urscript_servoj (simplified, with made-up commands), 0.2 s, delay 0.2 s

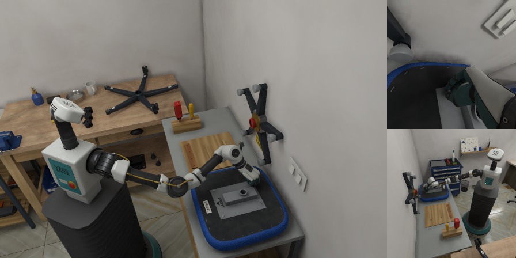R joints 28 63 64 21 -86 65, 369 -770 91, 0 0 -100, 0 -100 0, 1, tips 15 38 125, 25 55 125, 6 53 126, -10 41 61, -21 40 55. Torso joints 328. Base. Camera -663 -1017 1337, 68 37 -64, 42 -90 -7
servoj([0.4832, 1.0949, 1.1228, 0.3752, -1.4985, 1.1305])
rq_move(252)
set_thumb([0.015, 0.038, 0.125])
set_index([0.025, 0.055, 0.125])
set_middle([0.006, 0.053, 0.126])
set_ring([-0.010, 0.041, 0.061])
set_little([-0.021, 0.040, 0.055])
set_torso([0.328])
set_base([0.000, 0.000, 0.0000])

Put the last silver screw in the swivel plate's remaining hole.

servoj([0.4664, 1.0961, 1.1275, 0.3815, -1.4910, 1.1419])
rq_move(255)
set_thumb([0.016, 0.043, 0.123])
set_index([0.023, 0.051, 0.124])
set_middle([0.006, 0.051, 0.124])
set_ring([-0.010, 0.041, 0.060])
set_base([0.000, 0.000, 0.0001])
